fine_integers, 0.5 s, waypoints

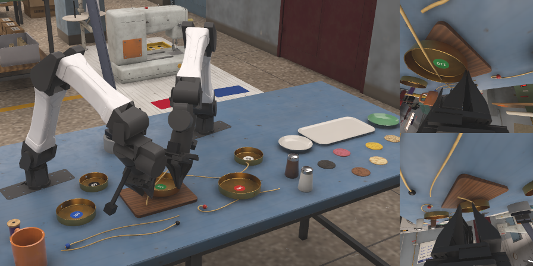R 358 -127 50, -30 56 -77, -88 -47 -1, 24. L 348 -17 34, 22 -41 -88, 88 47 1, 2. Camera 1367 -749 782, -71 56 -43, 61 79 1
35848,-12750,5034,-22875,13638,8178,2371,34787,-1675,3394,13938,23135,-3384,175

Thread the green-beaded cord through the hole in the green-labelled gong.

36973,-12609,3634,-24331,11294,9212,1755,34772,-1688,3446,14117,23042,-3350,0
